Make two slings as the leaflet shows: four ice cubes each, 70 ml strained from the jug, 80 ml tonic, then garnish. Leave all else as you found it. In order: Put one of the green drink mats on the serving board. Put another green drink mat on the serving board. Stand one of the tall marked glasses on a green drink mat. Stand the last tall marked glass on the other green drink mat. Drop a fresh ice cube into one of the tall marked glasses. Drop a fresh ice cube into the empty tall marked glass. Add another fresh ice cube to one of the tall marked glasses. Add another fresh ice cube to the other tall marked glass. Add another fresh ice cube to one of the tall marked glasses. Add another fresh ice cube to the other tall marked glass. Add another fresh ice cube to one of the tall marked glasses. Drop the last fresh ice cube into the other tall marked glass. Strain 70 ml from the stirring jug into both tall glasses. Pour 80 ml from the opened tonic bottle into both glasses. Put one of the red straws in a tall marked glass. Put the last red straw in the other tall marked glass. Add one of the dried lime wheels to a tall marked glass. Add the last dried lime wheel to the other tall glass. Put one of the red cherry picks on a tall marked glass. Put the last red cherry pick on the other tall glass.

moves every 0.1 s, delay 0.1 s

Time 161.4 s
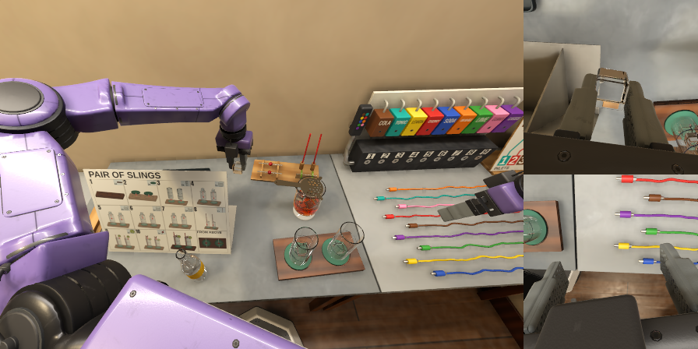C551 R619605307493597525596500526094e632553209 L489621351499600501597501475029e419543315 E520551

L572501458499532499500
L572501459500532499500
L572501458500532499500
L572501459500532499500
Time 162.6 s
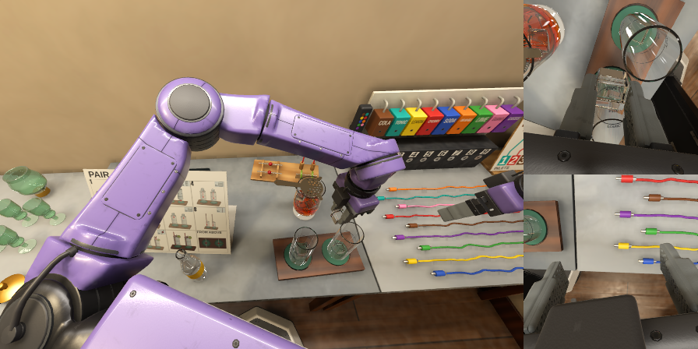C551 R619605307493597525596500526094e632553209 L557623311498600500524501403029e477546314 E520551

L515523490
L506520497500503499513
L502512500
hold
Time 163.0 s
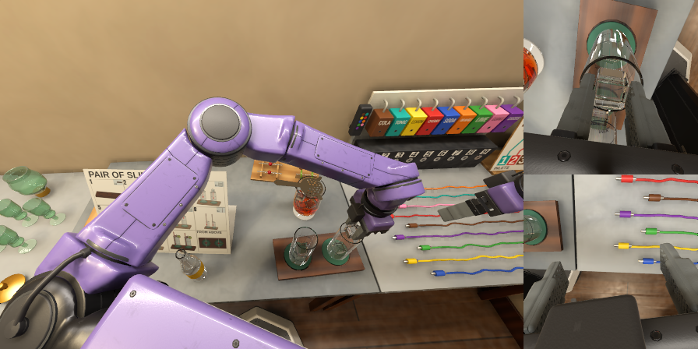C551 R619605307493597525596500526094e632553209 L565631305500600500512500401042e485552311 E520551

L500502500
hold
hold
hold
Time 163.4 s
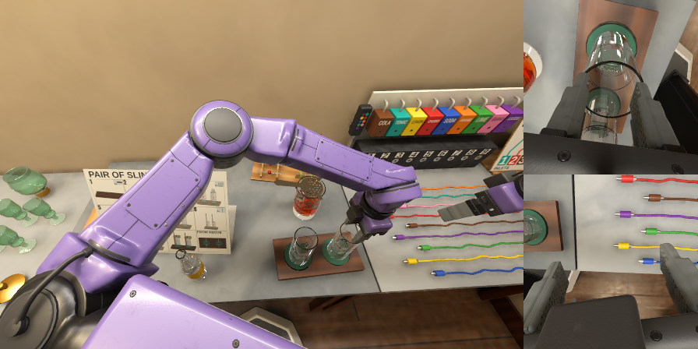C551 R619605307493597525596500526094e632553210 L565632305500600501511501401042e485552311 E520551

L500494500
L500488501
L498480509500496500500
L493476520499491500500
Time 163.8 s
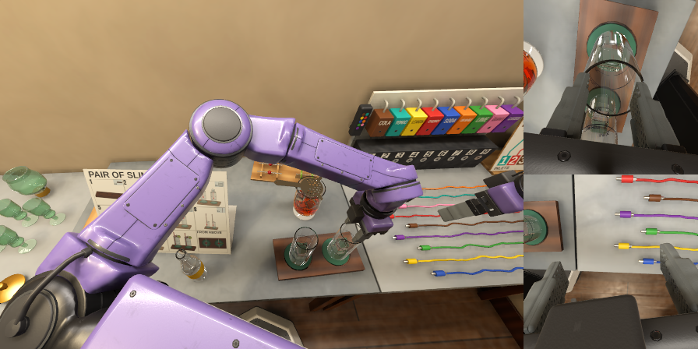C551 R619605307493597525596500526094e632553209 L565631305500600501511501401042e485552311 E520551

L486477539499482500500
L478482554499474500500e478491510
L468490560500469500500
L459495558500467500500
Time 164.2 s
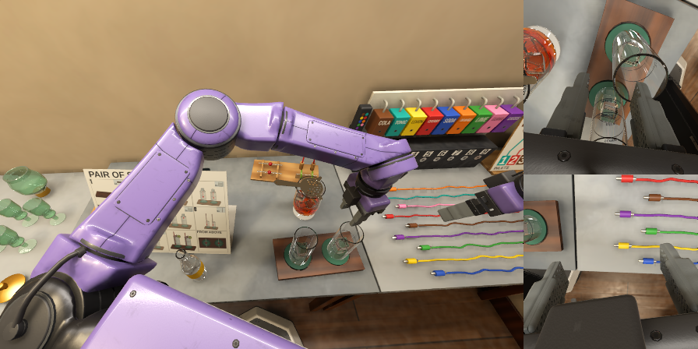C551 R619605307493596525596500526094e632553210 L561623316500600500529500404042e480548313 E520551

L448499549500466500500
L439502542500466501500
L432504536500466501500
L429505534500467501500
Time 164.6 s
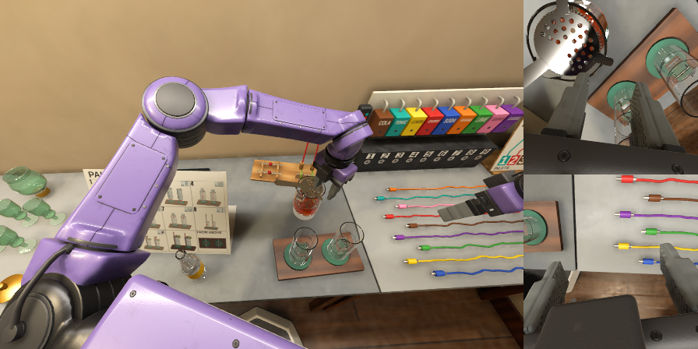C551 R619605307493597525596500526094e632553209 L545622334500600500564499423042e465547318 E520551

L428505533500467500500
L428506533500466501500
L428507532500466501500
L428506533500466501500
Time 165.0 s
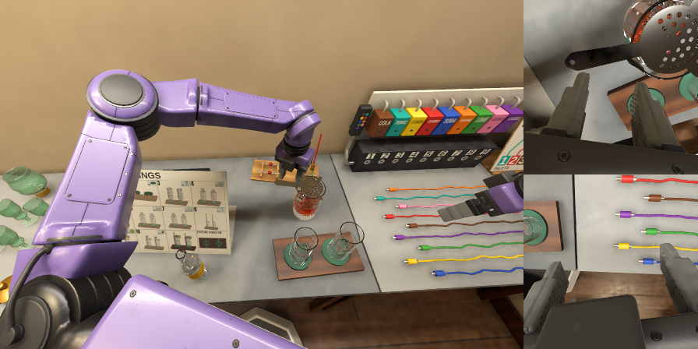C551 R619605307493597525596500526094e632553209 L521624346501600500589499454042e444546321 E520551

L428506532500466501500
L428506533500466501500
L428506533500467501500
L428507533500467501500
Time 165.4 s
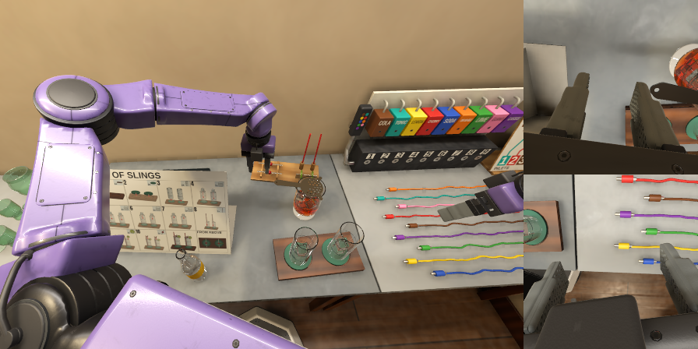C551 R619605307493597525596500526094e632553209 L496626357501600500600499493042e426547318 E520551

L429506533500467501500
L429506533500466501500
L428506533500466501500
L428506534500466501500
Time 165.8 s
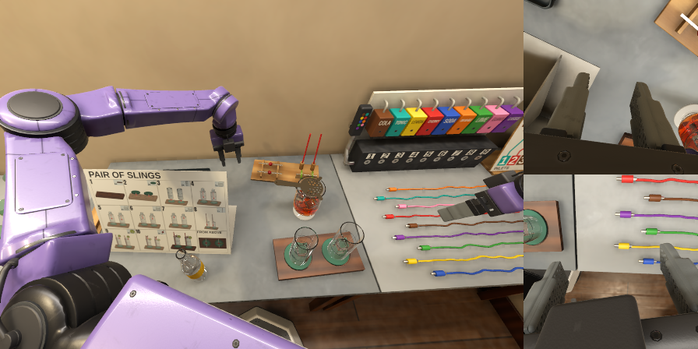C551 R619605307493597525596500526094e632553209 L472629368501600499595500532042e412550314 E520551

L428506534500466501500
L428506533500466501500
L429507532500466501500
L429509531501467501500
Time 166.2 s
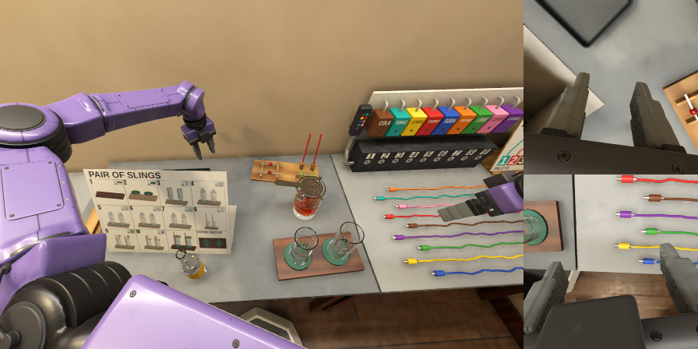C551 R619605307493597525596500526094e632553209 L447631379501600499574500567042e405554311 E520551

L431515527501467501500
L433522521501466501500
L436533513500466501500
L439541506500466501500
